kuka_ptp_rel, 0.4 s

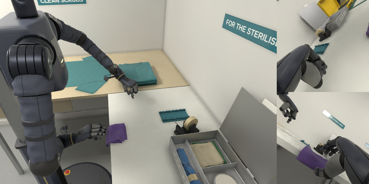R joints -6 23 -90 81 -98 -95 121, 236 -65 871, 83 1 -55, 55 1 83, 50, tips 15 14 125, 21 79 126, 4 79 125, -13 80 122, -28 82 110. L joints 41 56 -85 97 -41 5 93, 470 152 920, 21 -31 -93, -53 76 -37, 0, tips 21 -44 80, 17 -48 125, 6 -44 74, -10 -40 66, -22 -39 60. Torso joints 881. Base. Camera 236 -794 1611, 23 80 -56, 96 -28 -1

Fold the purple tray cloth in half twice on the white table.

R: PTP_REL {A1 0.01, A2 -2.82, A3 0.70, A4 -5.00, A5 -1.14, A6 -2.59, A7 1.96}
R: GRIP(49.4)
L: PTP_REL {A1 -0.03, A2 0.00, A3 0.05, A4 -0.03, A5 0.01, A6 0.04, A7 -0.02}
